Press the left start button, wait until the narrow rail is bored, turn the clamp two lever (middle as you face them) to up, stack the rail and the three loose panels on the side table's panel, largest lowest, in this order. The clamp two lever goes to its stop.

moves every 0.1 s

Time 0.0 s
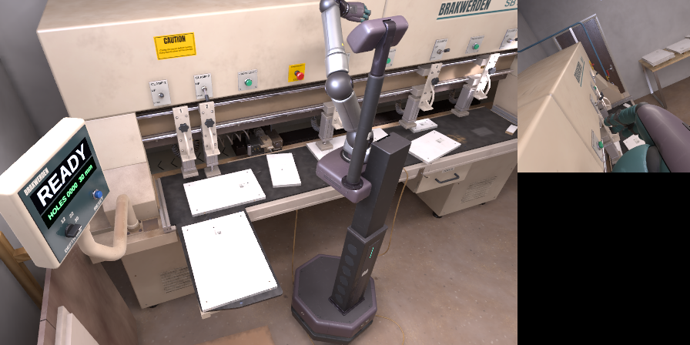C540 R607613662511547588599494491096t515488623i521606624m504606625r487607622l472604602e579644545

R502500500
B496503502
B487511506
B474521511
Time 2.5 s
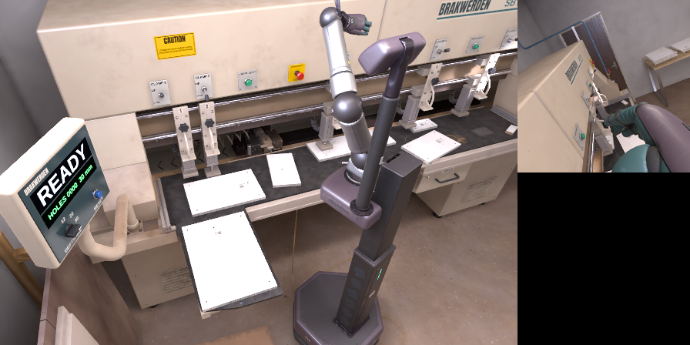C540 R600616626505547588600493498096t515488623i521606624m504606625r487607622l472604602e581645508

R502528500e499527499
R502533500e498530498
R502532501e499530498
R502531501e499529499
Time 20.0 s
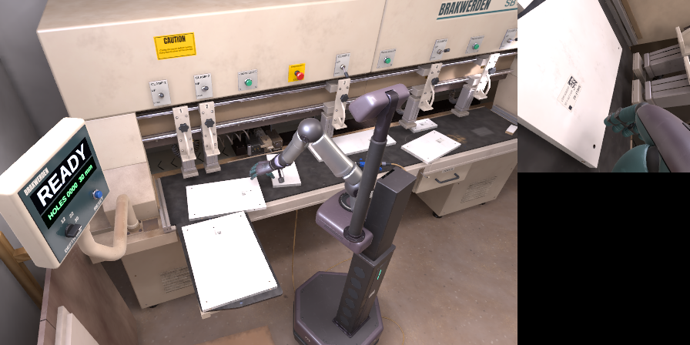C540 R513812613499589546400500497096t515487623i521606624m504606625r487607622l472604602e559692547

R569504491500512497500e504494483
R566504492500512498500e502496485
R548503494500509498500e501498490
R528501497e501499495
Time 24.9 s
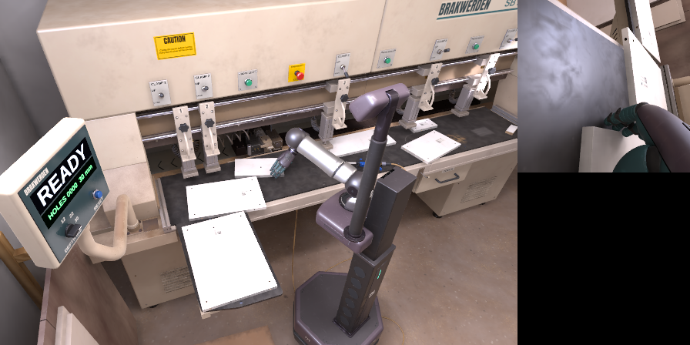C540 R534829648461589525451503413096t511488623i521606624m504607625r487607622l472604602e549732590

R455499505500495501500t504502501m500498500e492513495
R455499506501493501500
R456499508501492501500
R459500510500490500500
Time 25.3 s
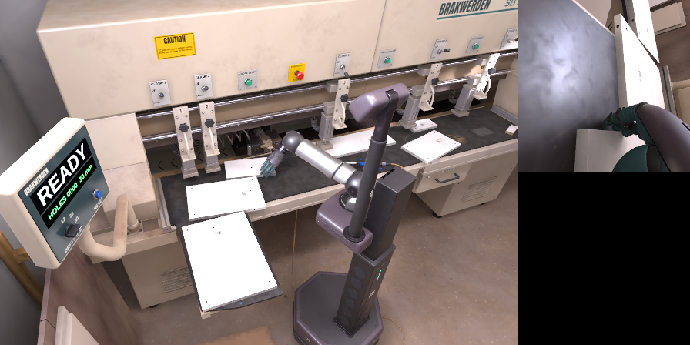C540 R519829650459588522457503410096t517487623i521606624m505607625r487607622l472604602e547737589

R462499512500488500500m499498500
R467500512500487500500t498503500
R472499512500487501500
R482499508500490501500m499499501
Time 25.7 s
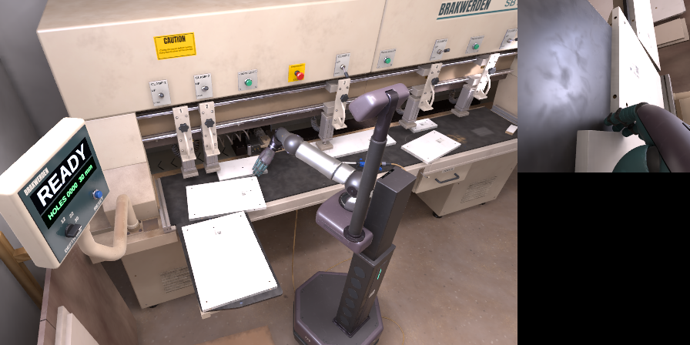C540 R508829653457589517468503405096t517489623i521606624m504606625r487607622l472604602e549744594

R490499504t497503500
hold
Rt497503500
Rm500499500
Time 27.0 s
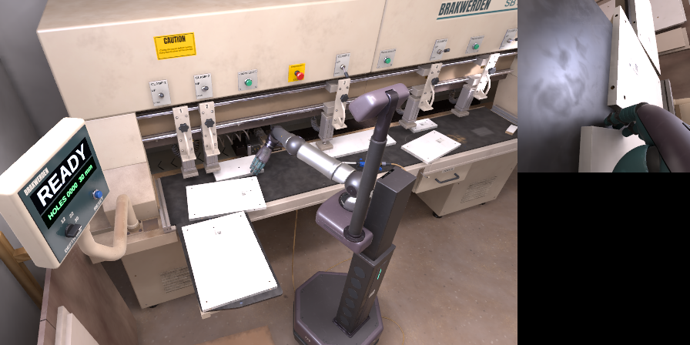C540 R504829656455588514475503403096t514492624i521606624m505609625r487607622l472604602e551748598

R498500507t501496499m499496500
R498500508m498493501
R498499509t500499500m498491502
R501499500500500500500m497488502
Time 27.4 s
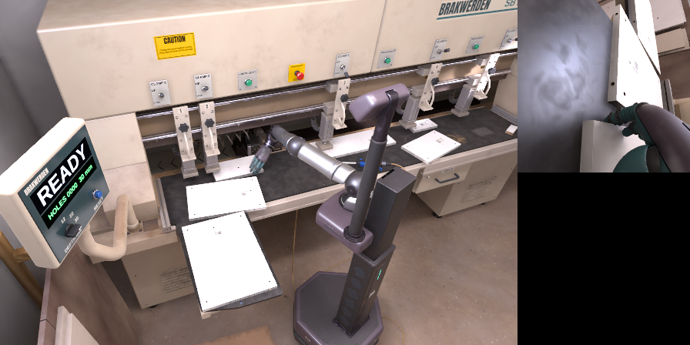C540 R503829658455589513476502403096t515488623i522608623m506615623r487607621l472604602e553751600

R502499498501501500500m496485503
R503499498i499497501m496483503
Rm497483503
Rm497483503
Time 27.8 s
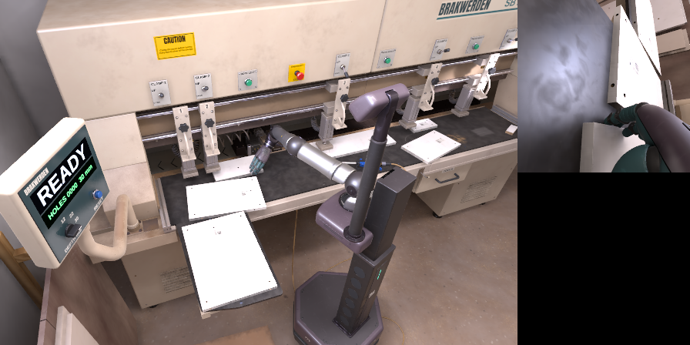C540 R503829657455588513476503403096t515488623i521606624m505612624r487607621l472604602e552750599

Rm497482503
Rm497481503
Ri500501500m497481503
Rm498480503
Rm498479503r501499500
Rm498479502
R505498500500503500500m498478502
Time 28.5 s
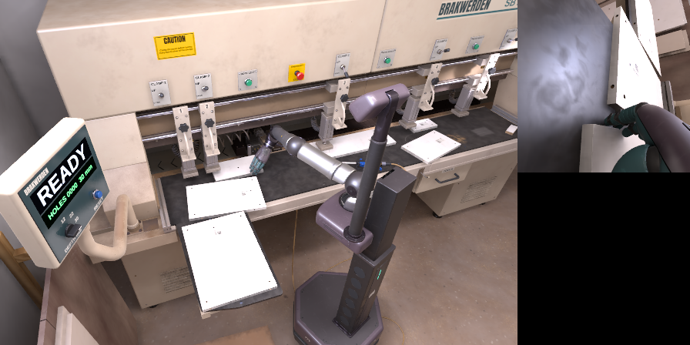C540 R503829656455589513476503403096t515488623i521606624m504610625r487607621l472604602e552750599

R510495493
R516485482501504500500m498478502
R519472468
R520460457r500501500
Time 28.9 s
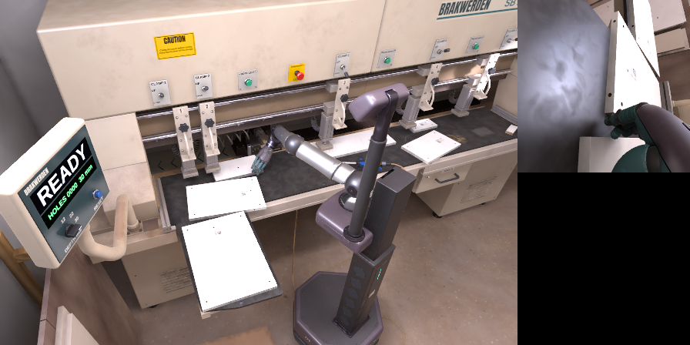C540 R507825653456588515474503404096t515488623i521606624m502591627r488606621l472604602e549742593

R519454449m500506500
R514452450499502502500m501515499
R507451456496506506500m502516498
R498452465494510510500
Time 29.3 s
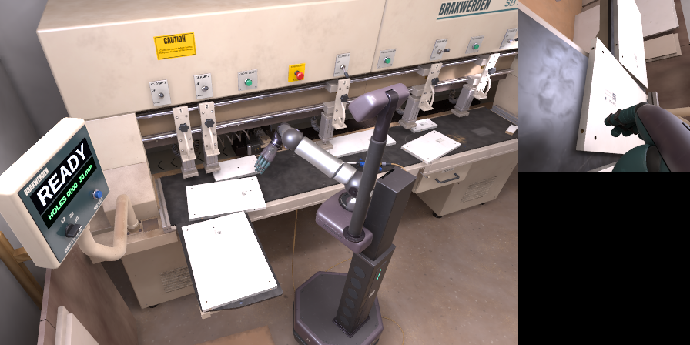C540 R511811638454587516471502404096t515488623i521606624m503602626r488607621l472604602e545725579

R489452473492513513500m501505499
R483452478492515515500
R479452480491517517500
R478452480491517517500e513467478
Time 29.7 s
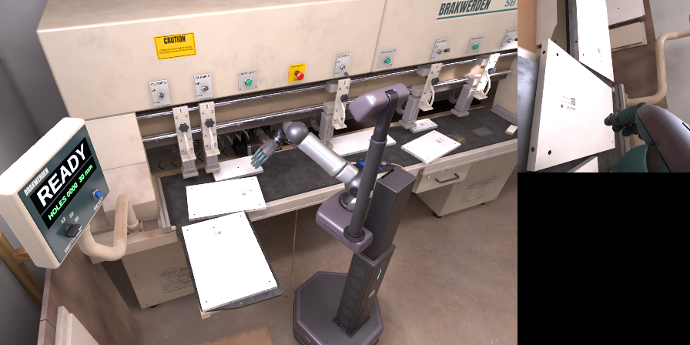C540 R506795630444581517457488411096t515488623i521606624m504606625r488607621l472604602e549712571

R478452481491517518500
R478452481492517517500
R478452481492517518500
R478452481492517518500
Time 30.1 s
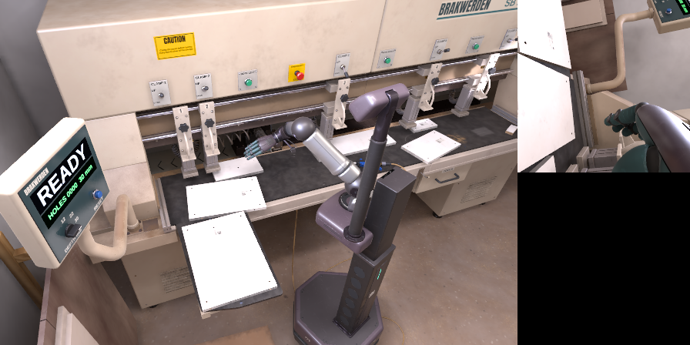C540 R498780623433571521445471422096t515488623i521606624m504606625r488607621l472604602e554701564

R478452481491517518500
R477452481491517517500
R477452481491518517500e521474470
R477452481492518517500
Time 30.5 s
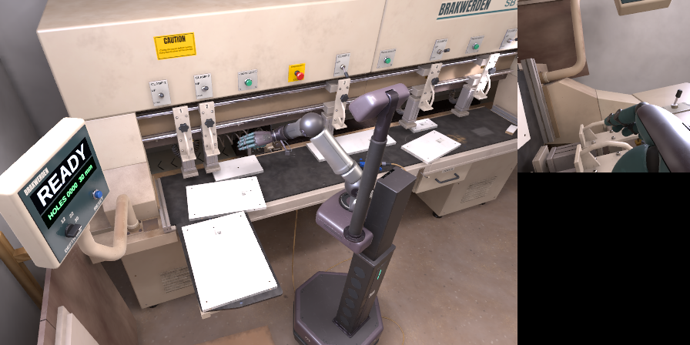C540 R490764618425560528438453437096t515488623i521606624m504606625r488607621l472604602e561692555

R477452480492517518500
R477452480492517518500
R478453481492517518500
R477453481491517517500
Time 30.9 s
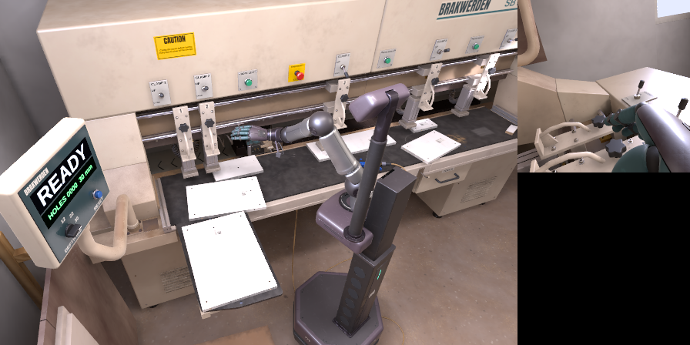C540 R482749612421548538439435454096t515488623i521606624m504606625r488607621l472604602e569684546

R477452481491518517500
R477452480491518518500
R477452480492518518500e515492474
R477452480492517518500e511495475
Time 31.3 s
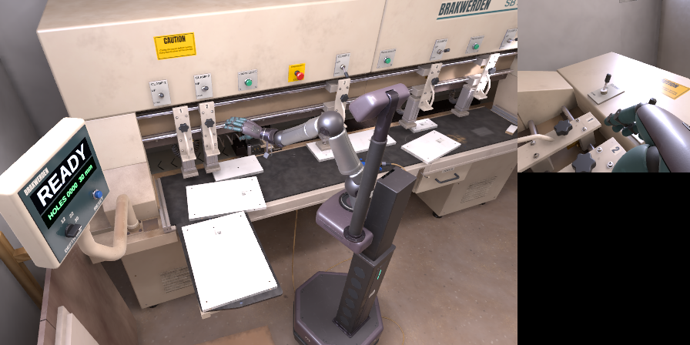C540 R475735607421539547444422471096t515488623i521606624m504606625r488607621l472604602e576680539

R476452480492517517500
R476452480492517517500
R476453480491518517500
R477452481491518518500
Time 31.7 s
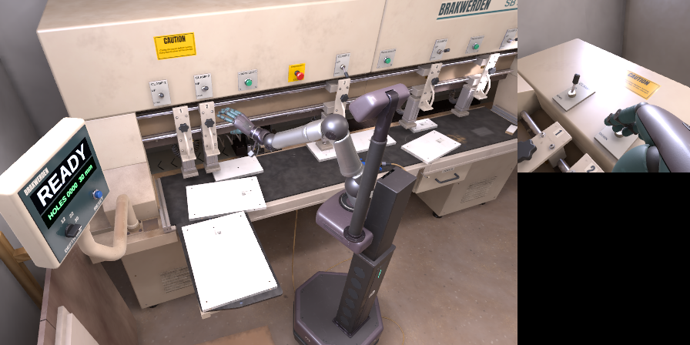C540 R466718600425529560458410490096t515488623i521606624m504606625r488607621l472604602e579679532

R477452483491518518500
R478449488492515515500
R479445496494511511500
R481444507497507507500
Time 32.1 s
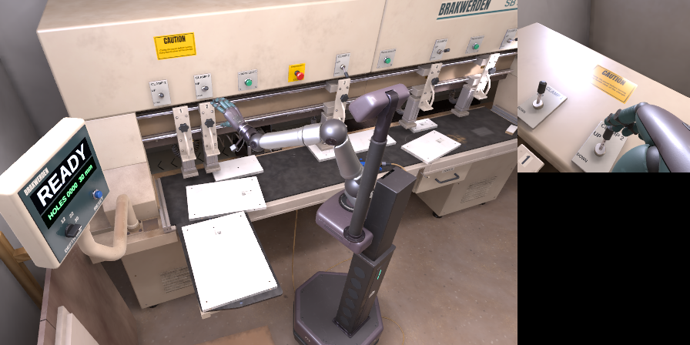C540 R459702596432523570473404505096t515488623i521606624m504606625r488607621l472604602e577681526

R482445519
R483455531
R483471541e476512513
R485491541e473515513
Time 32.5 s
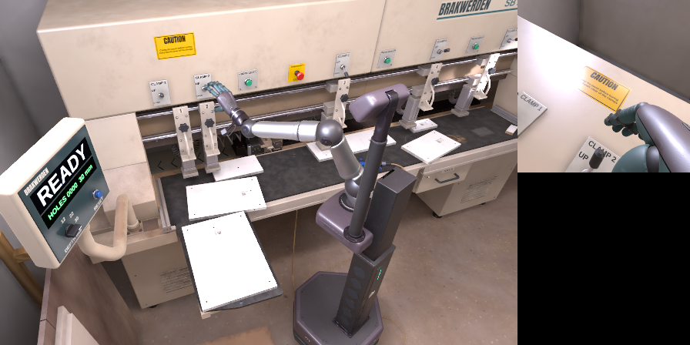C540 R452687604434522572476403507096t515488623i521606624m504606625r488607621l472604602e572683529

R490509532
R495522520
R500530509
R501534503
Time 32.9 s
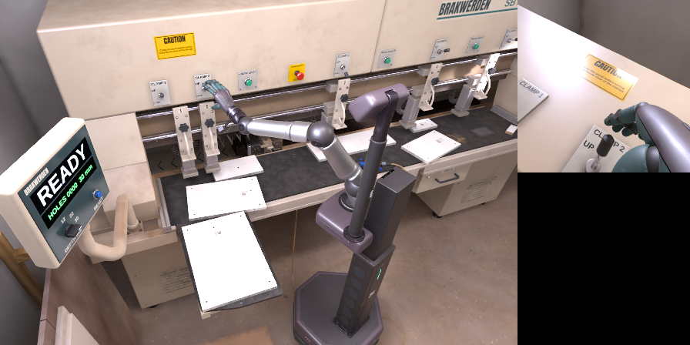C540 R449691612434522572476403507096t515488623i521606624m504606625r488607621l472604602e566687531

R502536501
R502538500m500496501
R501542501499500499500i499496502m501489503
R501537502i498496502m502482505
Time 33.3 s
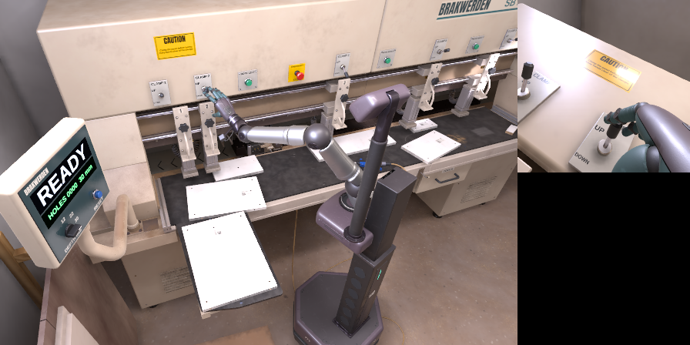C540 R449702611433520572477403506096t515488623i523607624m502620621r488607621l472604602e562689531

R501525503i498497501m503480505
R504510498i497500500m503478505
R510496489m503477505
R515485478i497504499m502480504
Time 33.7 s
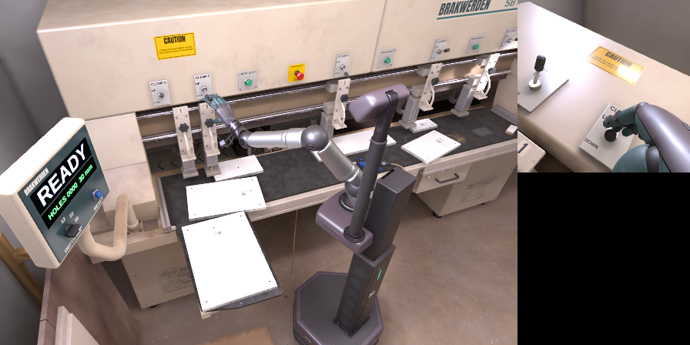C540 R450708611434521572476403506096t515488623i520604625m505604626r488607621l472604602e562690530

R519478469i500502499m500490501
R517479471m499502500
R512486481i501502499m499510498
R507493492m499511499
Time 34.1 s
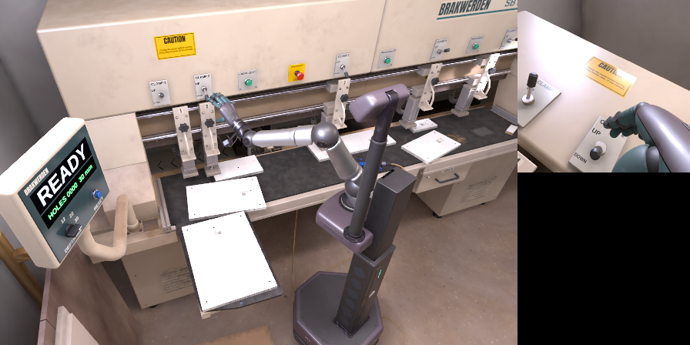C540 R455702602434521572476403507096t515488623i520602625m504599627r488607621l472604602e570685527

hold
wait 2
Rm500501499
hold
R502498499
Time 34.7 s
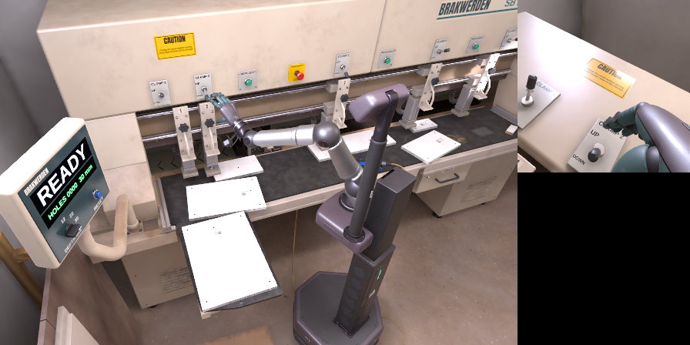C540 R455701602434522572476403507096t515488623i521601626m504606625r488607621l472604602e571684527

hold
hold
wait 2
R522501508500501500500
R542502516500503500500e522487502
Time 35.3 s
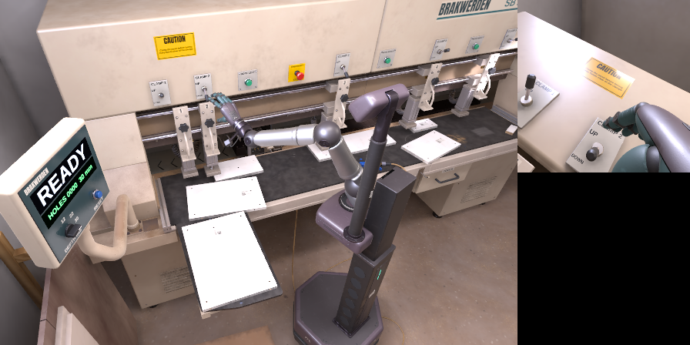C540 R457701603434522572476403507096t515488623i521601626m504607625r488607621l472604602e572684527

R559504523500504499500e532482505
R565504525501504499500e536482507
R566505525501504499500e537483509
R566506526501504499500
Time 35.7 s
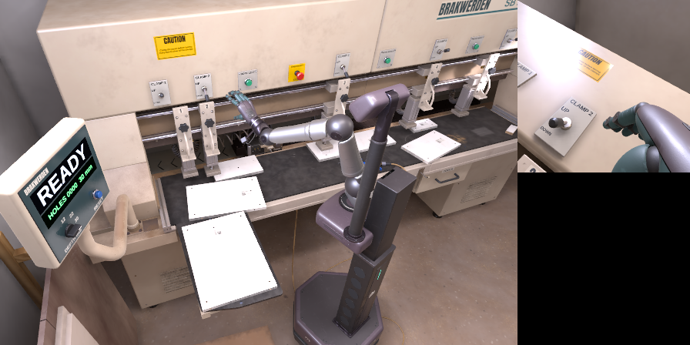C540 R477703611437522575475403507096t515488623i521601626m504607625r488607621l472604602e583678530

R566506526500505499500
R565505526500505499500
R557504528500504499500
R546504530501503499500
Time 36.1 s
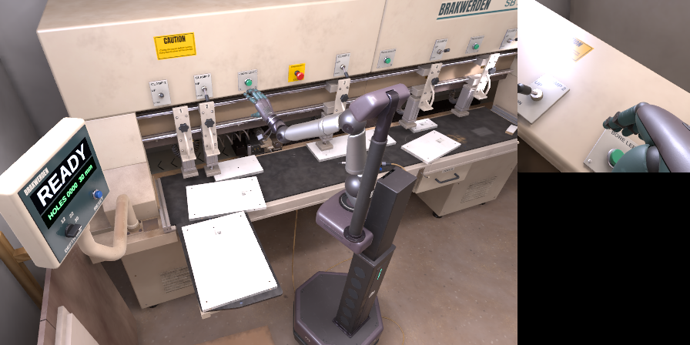C540 R496704620441522578475404508096t515488623i521601626m504607625r488607621l472604602e594673534

R528503534
R512502538
R498501542500501500500
R492500541
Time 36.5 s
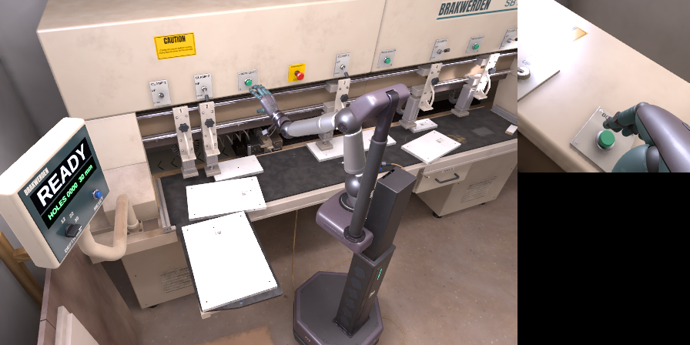C540 R500705632443522579474404508096t515488623i521601626m504607625r488607621l472604602e591674536

R493500531
hold
hold
hold
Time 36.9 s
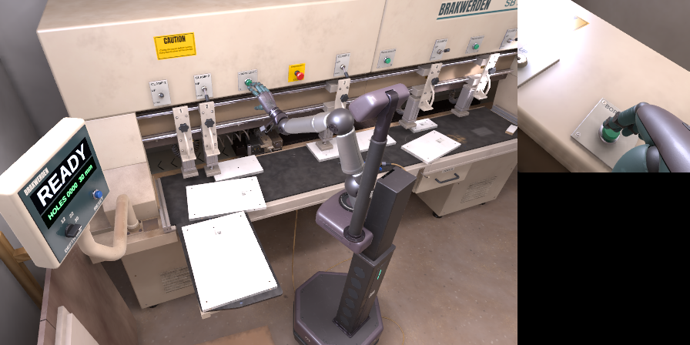C540 R498705639443522579474404508096t515488623i521601626m504607625r488607621l472604602e584676538

hold
R501499500
hold
R501499502
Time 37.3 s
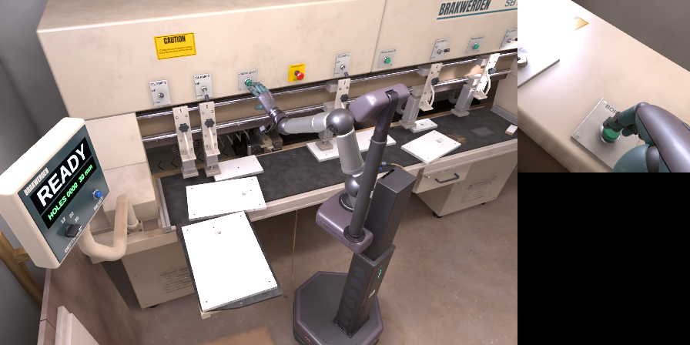C540 R498705639443522579474404508096t515488623i521601626m504607625r488607621l472604602e584677538

R501499504
R500499506
R500499507
R500499507
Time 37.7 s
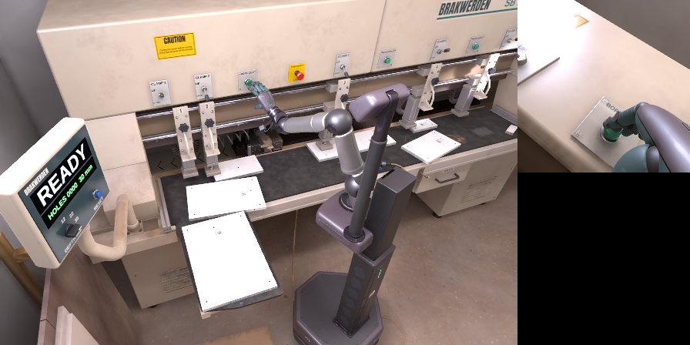C540 R497705640443522579474404508096t515488623i521601626m504607625r488607621l472604602e583677539

R500499507
R499499508
R499499509
R499500509
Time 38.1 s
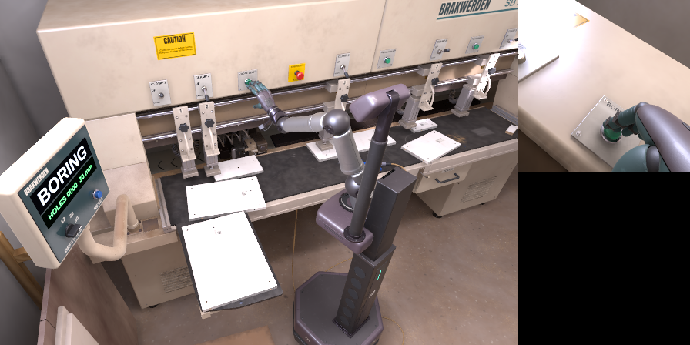C540 R496705642442521579475403507096t515488623i521601626m504605624r488607621l472604602e581678539

R498500511m500501501
R498501512m499502501
R501501501499500500500
R501501501498500499500m499504502
